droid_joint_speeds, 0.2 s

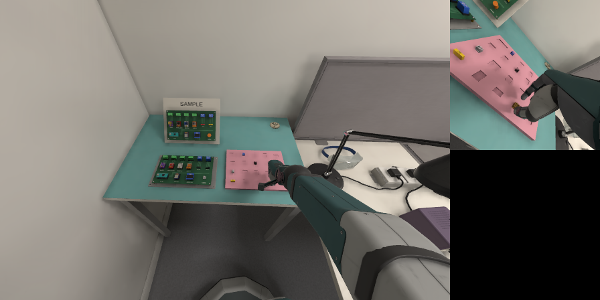R joints -77 20 110 11 -5, 175 555 39, 6 1 -100, 15 99 2, 10, tips 15 29 124, 15 65 125, 6 44 74. Torso joints 477. Base. Head 83 49. Camera -51 250 605, 7 65 -76, 99 -11 0

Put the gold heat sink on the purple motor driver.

[-0.01, 0.04, 0.11, -0.19, 0.01, 0.88, 0.000, 0.000, 0.000, 0.000, 0.000, 0.000, 0.000, 0.000, 0.000, 0.000, 0.000, 0.000, 0.00, 0.00, 0.00]
